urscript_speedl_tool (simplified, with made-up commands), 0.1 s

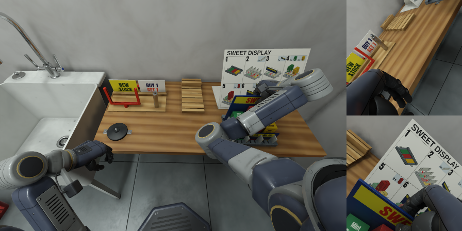R 362 450 438, 3 99 10, 1 -10 99, 0, tips 15 40 124, 24 54 126, 7 54 126, -10 43 56, -22 42 51. L -245 513 188, 0 100 0, -51 0 -86, 14, tips 15 -32 124, 24 -61 126, 7 -60 125, -10 -40 66, -22 -40 59. Base. Camera 615, 0 78 62, 100 0 0

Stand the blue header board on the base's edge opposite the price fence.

right: speedl(in_tool([0.010, -0.002, 0.034, 0.00, 0.00, 0.00]), a=5)
right: rq_move(255)
right: set_thumb([0.000, 0.000, 0.000])
right: set_index([0.000, 0.000, 0.000])
right: set_middle([0.000, 0.000, 0.000])
right: set_ring([0.000, 0.000, 0.000])
right: set_little([0.000, 0.000, 0.000])
left: speedl(in_tool([0.000, 0.000, 0.000, 0.00, 0.00, 0.00]), a=5)
left: rq_move(219)
left: set_thumb([0.000, 0.000, 0.000])
left: set_index([0.000, 0.000, 0.000])
left: set_middle([0.000, 0.000, 0.000])
left: set_ring([0.000, 0.000, 0.000])
left: set_little([0.000, 0.000, 0.000])
set_base([0.000, 0.000, 0.00])
